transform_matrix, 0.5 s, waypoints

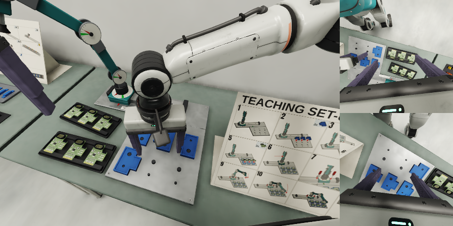R 356 -4 105, 0 0 -100, 6 100 0, 105. L 360 260 309, 0 0 -100, 0 100 0, 128. Base. Head -7 49. Camera 148 -10 504, 65 -8 -75, -13 -99 0
right matrix: -0.998 0.056 0.002 0.356 0.056 0.998 0.004 -0.004 -0.002 0.004 -1.000 0.105; gripper: 0.105
left matrix: -1.000 -0.001 0.000 0.360 -0.001 1.000 -0.003 0.260 0.000 -0.003 -1.000 0.309; gripper: 0.128
base: 0.000 0.000 0.000
head: -0.126 0.852

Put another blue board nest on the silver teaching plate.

right matrix: -0.914 -0.405 0.003 0.462 -0.405 0.914 -0.002 -0.171 -0.002 -0.003 -1.000 0.135
left matrix: -1.000 -0.001 0.000 0.360 -0.001 1.000 -0.002 0.260 0.000 -0.002 -1.000 0.309
head: -0.128 0.850
